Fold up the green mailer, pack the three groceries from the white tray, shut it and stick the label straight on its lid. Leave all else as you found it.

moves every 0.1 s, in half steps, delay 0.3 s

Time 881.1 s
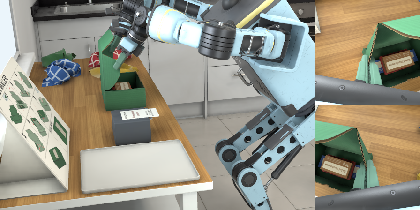C520 R444607714447580471450499587002e498566801 L456607650441580510518501598002e535573585

R525526492489532535500 L520528517498470537500
R530534502489512548500 L529538509493488549500
R530542504489504553500e488538490 L530544504491496555500e492542501
R527544505491502555500e484546479 L527548502489500553500e488546508
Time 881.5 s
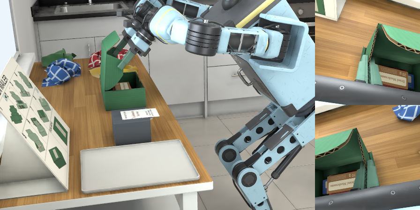C520 R450610709425565493492502600002e494567790 L460610657426565482474498597002e527573594

R522544505492500553500e482552472 L523548501489500551500e483550517
R515536504494498542500e487546476 L516540500492500540500
R509518502496500520500 L508522499496500520500
R503504500
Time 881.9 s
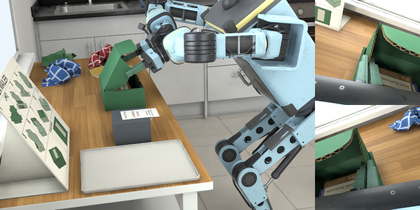C520 R455618710406533490491505599002e491576787 L465618658408533479476495597002e525582595

L501504498
hold
R499500502500500500520
hold
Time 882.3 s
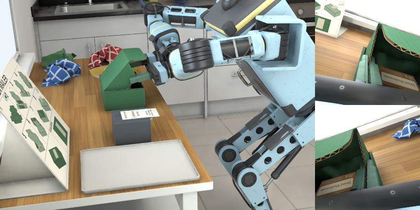C520 R457622710403519488489506599002e490580784 L467621658404519479477494597002e524586596

hold
hold
R510496503503498497500
R537488515508496491500
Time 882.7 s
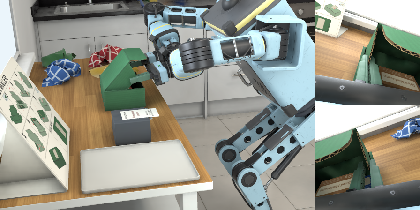C520 R457621711403519488489506599022e490580785 L467621658404519479477494597002e524586596

R545480530518492481500
R520474545530486468500e538436576
R487476547538474458478e557424600
R461484528535460459500
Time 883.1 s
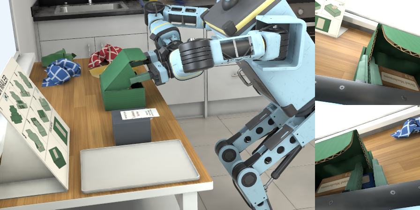C520 R462620713404524487487503599022e491577789 L467621658404519479477494597002e524586596

R447494508528450463500
R440494497523446467500
R441498495520448470500e527462518
R449496496516454474500e514462496
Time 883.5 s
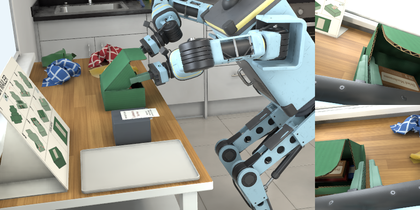C520 R456616720422557474459484590000e503565809 L467621658404519479477494597002e524586596

R454496495515458479500
R459498497515462479500e485502480
R457496498515462479500e474528478
R457498498516460477500e465546470
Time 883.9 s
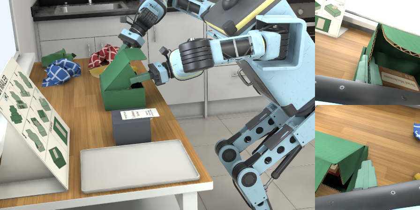C520 R446615720444573461431484571000e506558810 L467621658404519479477494597002e524586596

R457500501516458477500e459546455
R462500499515460479500
R462498499515462479500
R462498499514462480500
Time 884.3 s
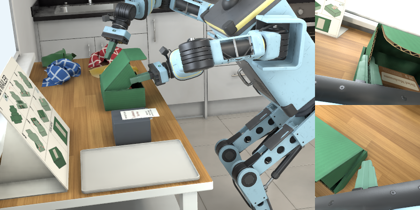C520 R435615719472586458410492543000e499566803 L467621658404519479477494597002e524586596

R468504489513464485500
R472510477512468489500
R477514468512470492500
R490524447513472497500
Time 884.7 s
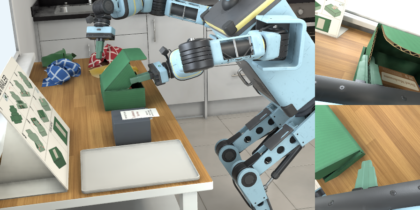C520 R429614719494592462402502520000e492570785 L467621658404519479477494597002e524586596

R503534422509476505500
R510542407508476509500
R511546410507478511500e506514419
R515562423505484509500e504522446
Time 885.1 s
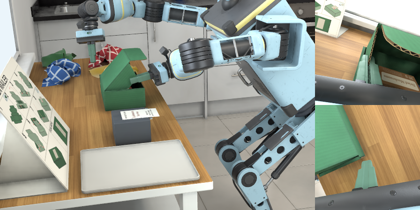C520 R426618709506595469400506498000e489574763 L467621658404519479477494597002e524586596

R519576446503492505500e500532479
R517570470502496501500
R513548485
R505522494
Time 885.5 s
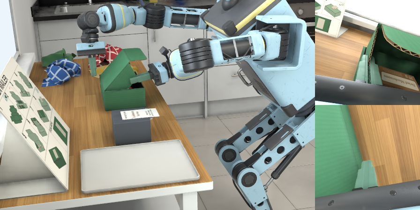C520 R429630692505597474401500484000e489579751 L467621658404519479477494597002e524586596

R501508498
hold
hold
L498502499500500497520
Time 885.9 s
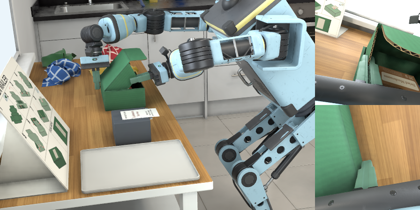C520 R431638689505597475402500482000e489582750 L467622658404519479477494597002e524586596

hold
hold
hold
L514496499498500496500
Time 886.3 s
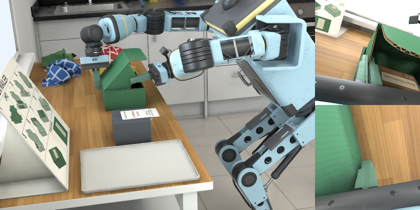C520 R431638689505597475402501482000e489582750 L467622658404519479477494597018e524586596

L542486496496504489500
L553476484491508474500
L533470460480516455500e557434438
Re499502507 L516462453473524446508e575412432
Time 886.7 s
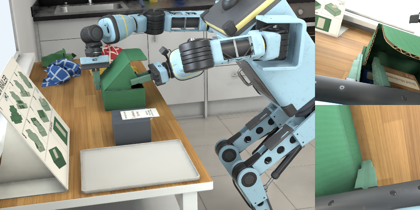C520 R431638689505597475402501482000e489582750 L471621658405523480478496598022e525585595

L510448469463530451500
L509436489457536458500
L508434496454540461500
L508436499453540463500e521464497
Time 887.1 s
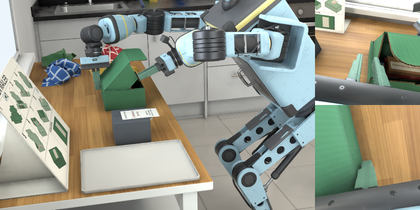C520 R431638689505597475402501482000e489582750 L476614650413547486493517598030e538569583

L509442505451540464500e499484507
L504458527453540469500e471490531
L499474564457540477500e448482558
L496494596462540483500e438476581
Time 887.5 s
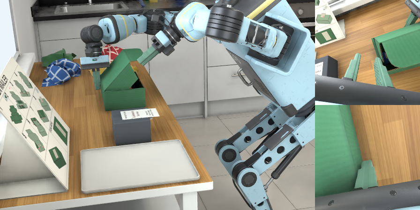C520 R432638689505597475402501482000e489582750 L478599650427568489533549581030e543560582

L492504606468538489500e443472590
L492510606469536490500e449474595
L492512609468536491500e454476602
L493518601471534491500
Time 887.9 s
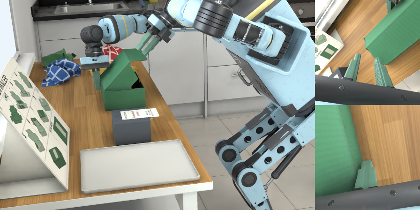C520 R432638689505597475402501482000e489582750 L478595665434574489558561554030e531555598

L495532590474532491500
L497536566481524495500
L500520531491510498500
hold
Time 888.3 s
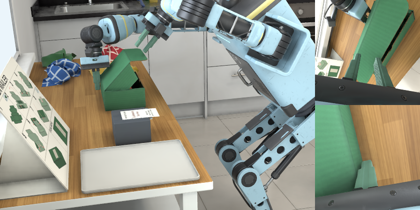C520 R432638689505597475402501482000e489582750 L476600689437577489574564519030e522552618

hold
hold
hold
L498502499
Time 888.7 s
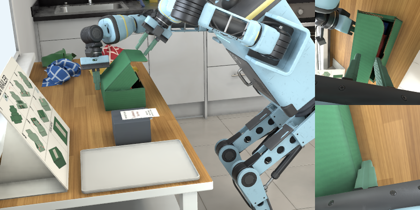C520 R432638689505597475402501482000e489582751 L476603693437577488576564513030e520553623

hold
hold
hold
R503502500 L501518498
R507502501 L504536498
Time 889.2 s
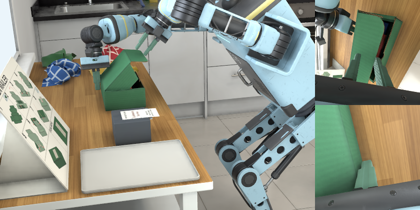C520 R432638689505597475402501482000e489582751 L476603693437577489576564513030e520553622

R507504501 L506548500
R502504501 L504550501e490520502
L497548500e492516504
R499504502 L490540499
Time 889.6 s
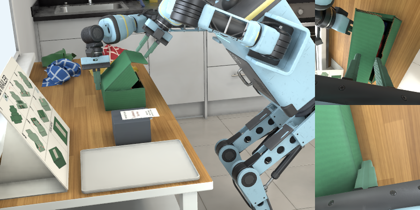C520 R433638689505597475402501482000e489582752 L477609693437577489575564514030e519556622

R500504500 L484536497
R500506500 L481532497
R498508499 L477528496
R500510500 L477528496
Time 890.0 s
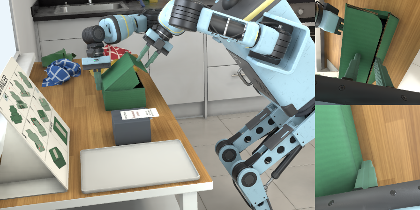C520 R433639689505597475402500483000e489582753 L476617693437577489575564513030e517560623

R500512500 L486530498
R500516500 L497538500
R500520500 L507544501
R501520498 L510542501
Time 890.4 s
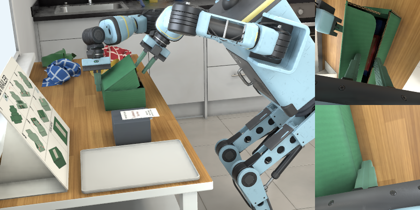C520 R432641689504597475402500483000e489583753 L473623692436576489575565513030e516563623

R501514498 L506528500
hold
hold
hold
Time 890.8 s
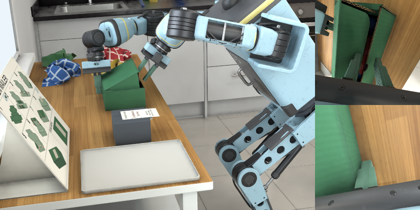C520 R432643689505597475402500483000e489585753 L475631693437577489575564513030e515567624

L503460497501500496470e509474492
L505420494502500488500e518452484
L487398487503500481500e523448475
L464410483504500477500
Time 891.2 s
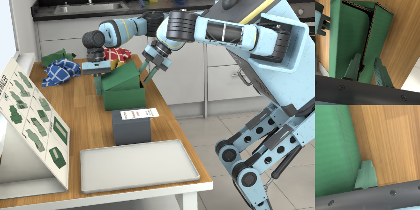C520 R432644689505597475402501483000e489585752 L475628693438578489576563513025e515566623

L437452481504500483500
L430502483503500490500
L459538489501500496500
R498506499 L498554499
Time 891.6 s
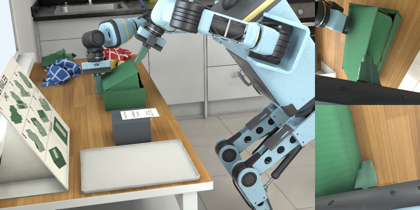C520 R433643689506597476402501482000e489585752 L468611689449585491584552515000e518559620

L516556503
L512558502e494518500
L506546502e495516503
L503536500e495516503
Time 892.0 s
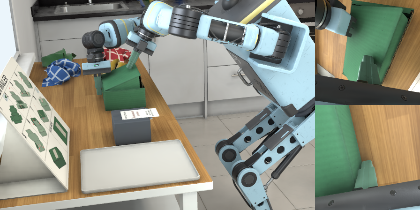C520 R433644689505597475402501482000e489585752 L465622688450586492585550515000e516565619

L500526500
L500514500
hold
hold
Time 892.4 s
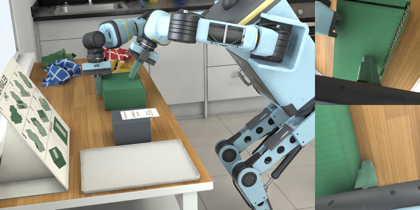C520 R432644689505597475402500483000e489585753 L466628689450586492585550515000e516568620

R487454513 L509468476500500500524
R477408525 L518432447499500504500
R482384537e504440514 L528436414498500509500e542464415
R498396546500504500540e503438537 L537470390497500510500e556482396
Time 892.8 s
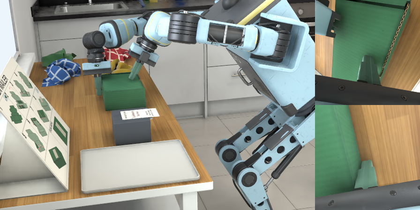C520 R431641690505597475402500483000e489583753 L466626687450586491585550515006e516567618

R515424554505528497540 L539488379498500512500e567496389
R532456553509554492540 L539488379498500512500e578502388
R542474556511568491540 L540490377498500512500e590512390
R547478555511570491531 L540490377497500513500e600518396
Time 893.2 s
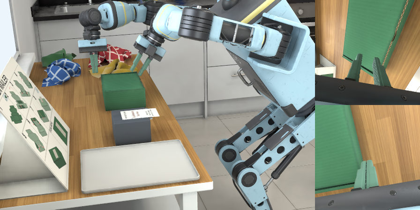C520 R430620699503597475400501491015e489571760 L473617665444582491581557514024e528563597

R549484557512570492500 L539490379497500513500e611524405
R549482557512570492500 L539488379498500512500e623534413
R551484558511570491500 L539490382497500510500e630544423
R549482560511570491500 L539490379498500512500e641550438
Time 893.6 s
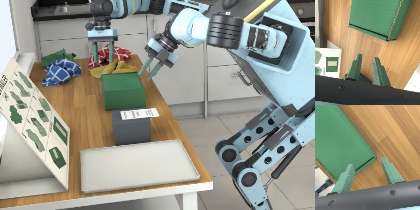C520 R440614711497599483409505541060e493561778 L482615639436576490575565513024e550566574

R549484560511570491500e522488552 L539490382498500512500e643558451
R551480558511570491500e513510553 L539488379497498513500e646566469
R549482560511570491500e510520550 L539490379497498513500
R546484554512566492500e515508544 L537490385498500512500
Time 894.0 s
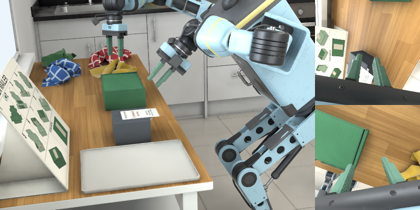C520 R452610725497600493448504585060e498555790 L491612610429569489568572511024e580577561

R529490534508540494500 L524492428
R511496512503514497500 L509498474
hold
hold
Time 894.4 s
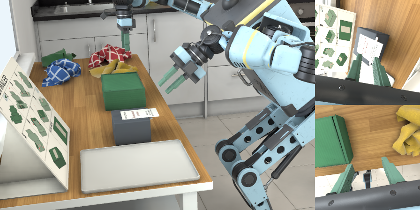C520 R460607734500600500483500598060e501557800 L498610591424564488564577510024e605588560

hold
hold
L499500502
L500498503
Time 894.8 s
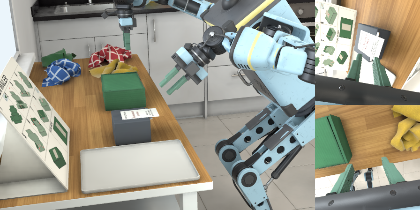C520 R460607734500600500483500598060e501557800 L498610591425565488564576510024e606588560

hold
R501500498 L500500500
hold
hold
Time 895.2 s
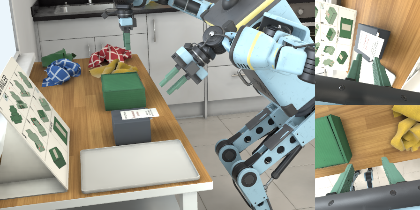C520 R460607734500600500483500598060e501557800 L498610591425565488564576510024e605588560

L494522498497498516500
L488544495494498532500
R500500500 L490558497495498535500
L493564499495500527500
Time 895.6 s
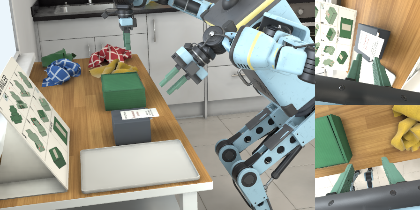C520 R460607734500600500483500598060e501557799 L497612591422561487560579510024e607589560

L489556501497500519500
L478536498499500510500
L470518496499500504500
L467510493
